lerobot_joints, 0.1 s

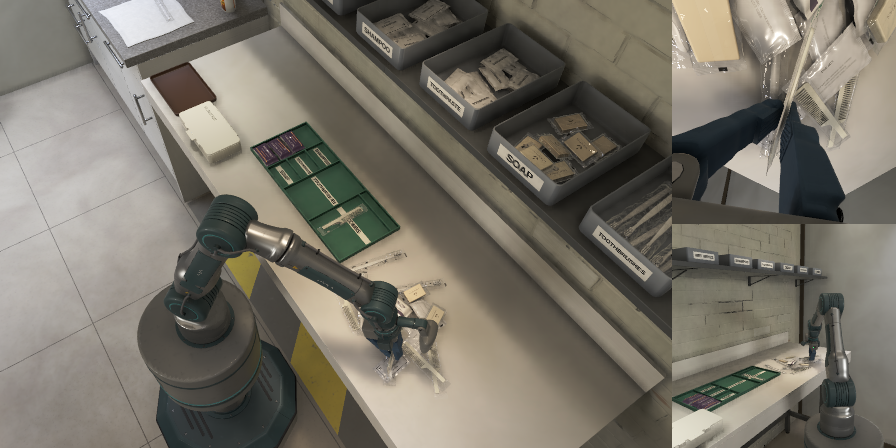R joints 50 17 103 0 46 90, 394 -432 23, 16 -18 -97, 63 -74 24, 3. Torso joints 18. Base. Camera -61 -843 1422, 32 49 -81, 84 -55 0
{"j1.pos": 49.9, "j2.pos": 17.4, "j3.pos": 102.7, "j4.pos": 0.1, "j5.pos": 45.8, "j6.pos": 89.8, "grip.pos": 4, "t1.pos": 18.0, "forward.pos": 0.0, "left.pos": 0.0, "turn_left.pos": 0.0}

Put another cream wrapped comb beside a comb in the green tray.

{"j1.pos": 50.0, "j2.pos": 17.4, "j3.pos": 102.7, "j4.pos": 0.2, "j5.pos": 45.8, "j6.pos": 89.8, "grip.pos": 0, "t1.pos": 18.0, "forward.pos": 0.0, "left.pos": 0.0, "turn_left.pos": 0.0}
